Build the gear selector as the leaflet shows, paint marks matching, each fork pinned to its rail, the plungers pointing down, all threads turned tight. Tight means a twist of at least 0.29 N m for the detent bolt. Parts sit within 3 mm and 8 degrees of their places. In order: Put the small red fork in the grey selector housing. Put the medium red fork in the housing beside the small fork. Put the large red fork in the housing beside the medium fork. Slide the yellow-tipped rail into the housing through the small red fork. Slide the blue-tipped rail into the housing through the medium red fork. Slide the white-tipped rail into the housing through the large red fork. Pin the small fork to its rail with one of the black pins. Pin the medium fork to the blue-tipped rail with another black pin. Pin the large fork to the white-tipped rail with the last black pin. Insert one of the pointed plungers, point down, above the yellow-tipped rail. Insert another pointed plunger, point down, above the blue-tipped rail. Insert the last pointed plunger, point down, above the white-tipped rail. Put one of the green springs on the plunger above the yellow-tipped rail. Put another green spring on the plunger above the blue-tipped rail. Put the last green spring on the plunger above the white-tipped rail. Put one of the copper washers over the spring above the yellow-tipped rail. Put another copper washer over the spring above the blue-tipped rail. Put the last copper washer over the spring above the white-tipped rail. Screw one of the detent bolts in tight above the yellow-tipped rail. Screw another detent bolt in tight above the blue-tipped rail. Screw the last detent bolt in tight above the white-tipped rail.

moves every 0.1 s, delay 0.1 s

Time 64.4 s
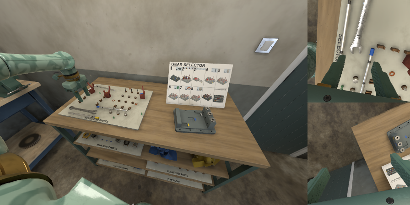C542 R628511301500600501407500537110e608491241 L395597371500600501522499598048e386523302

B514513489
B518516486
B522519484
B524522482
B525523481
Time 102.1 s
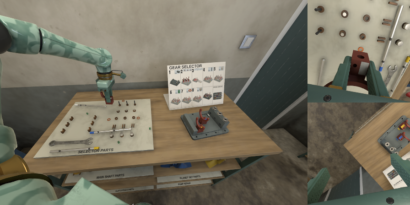C542 R628511301500600500407500537110e608491240 L442593360492599487512488401028e412504312

L513497499500489500500
L504498499500496500500
hold
hold
hold
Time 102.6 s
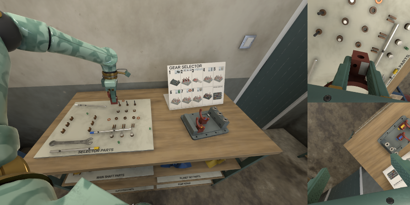C542 R628511301500600500407500537110e608491240 L445592360494599486522487403028e414503313

B501497500
B504490500
B507483500
B509476500
B512469500
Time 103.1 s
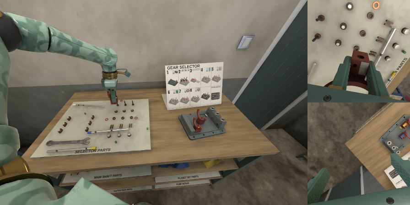C542 R628511301500600500407500537110e608491240 L445593360494599486522487403028e415503313

B515462501
B517456501
B519451501
B520446500
B522441500
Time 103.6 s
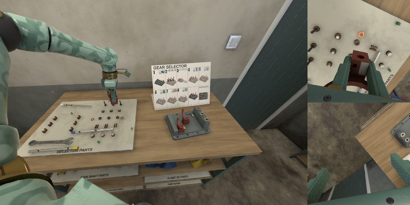C542 R628511301500600500407500537110e608491240 L445592360494599486522487403028e415503313

B524438501
B525435501
L501499500 B526433500
B526432500
B526431501
